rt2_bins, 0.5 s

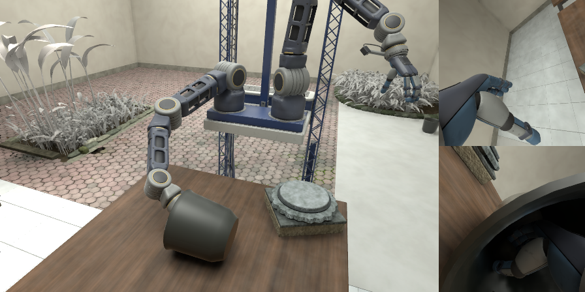R 840 27 36, 23 39 -89, 4 91 41, 36, tips 13 13 105, 17 63 106, 3 60 105, -11 57 102. L 388 487 401, 0 0 -100, -79 -61 0, 81, tips 13 10 103, 18 -89 104, 3 -89 105, -11 -90 102. Camera 1403 287 639, -84 -33 -44, -37 93 1

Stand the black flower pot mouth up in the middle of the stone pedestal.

0 124 84 157 138 137 124 94 128 125 128 128 133 128 128 135 128 128 137 128 128 128 128 128 128 128 0 128 128 128 128 128 128 128 128 128 128 128 128
